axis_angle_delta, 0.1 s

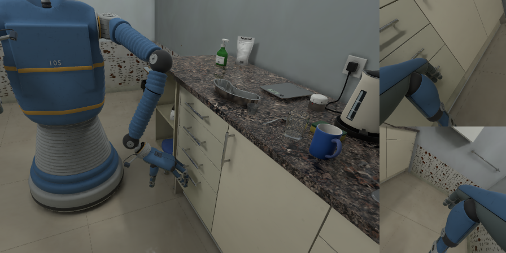R 677 -164 872, 0 0 -100, 100 0 0, 154, tips 26 -17 196, 37 167 198, 7 168 200, -22 168 194. L 573 462 344, 3 21 -98, -46 -86 -20, 154, tips 27 18 196, 37 -167 198, 7 -168 200, -21 -164 195. Camera 1527 113 1264, -79 37 -48, 39 92 7

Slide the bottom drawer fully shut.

right position: 0.0 0.1 0.0; rotation: 0.92 -0.22 -0.32 0.1; thumb: 0.0 0.0 0.0
left position: 0.0 -1.3 0.5; rotation: -0.64 -0.12 0.76 0.5; thumb: 0.0 0.0 0.0; index: 0.0 0.0 0.0; middle: 0.0 -0.1 0.0; ring: -0.6 -1.9 -0.6
